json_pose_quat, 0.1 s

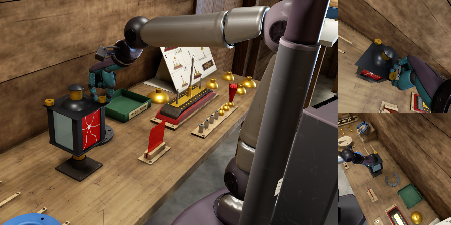R 484 138 231, 0 0 -100, 97 23 0, 5, tips 7 33 124, 25 61 126, 7 45 70, -10 41 62, -22 40 56. Camera -295 596 665, 65 -60 -46, -64 -76 8
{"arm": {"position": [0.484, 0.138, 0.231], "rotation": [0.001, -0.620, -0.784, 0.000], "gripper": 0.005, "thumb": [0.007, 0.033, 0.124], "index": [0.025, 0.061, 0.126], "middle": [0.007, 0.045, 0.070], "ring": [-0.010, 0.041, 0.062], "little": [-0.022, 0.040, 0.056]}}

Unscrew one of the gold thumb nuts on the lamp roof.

{"arm": {"position": [0.483, 0.138, 0.230], "rotation": [0.001, -0.620, -0.785, 0.000], "gripper": 0.000, "thumb": [0.005, 0.039, 0.123], "index": [0.026, 0.052, 0.123], "little": [-0.021, 0.040, 0.055]}}
